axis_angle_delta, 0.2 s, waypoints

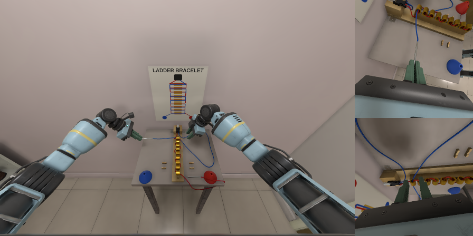R 604 -67 99, 11 42 -90, -99 -6 -15, 26. L 585 217 93, 5 -59 -81, -100 -9 0, 3. Base. Head 0 40. Camera 137 0 621, 77 0 -64, 0 -100 0

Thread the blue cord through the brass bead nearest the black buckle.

right position: -1.2 -2.0 1.0; rotation: 0.94 0.14 0.32 21.0
left position: -4.5 15.8 4.9; rotation: 0.83 0.03 0.56 13.4; gripper: 0.0
base: 0.0 0.0 0.0
